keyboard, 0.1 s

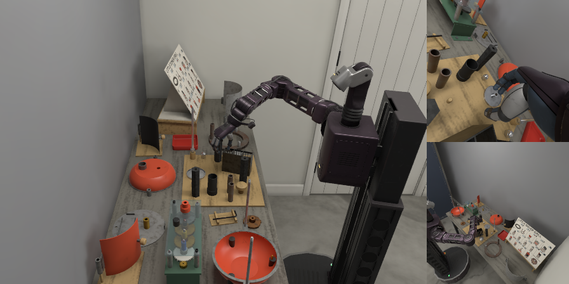R 61 827 1289, 0 100 3, -91 1 -41, 36, tips 13 15 105, 20 64 105, 5 63 105, -8 33 55, -18 33 50. Base. Camera 983, 1 52 85, 100 -3 0

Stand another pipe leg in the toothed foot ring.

> d6 f6 s21 q2
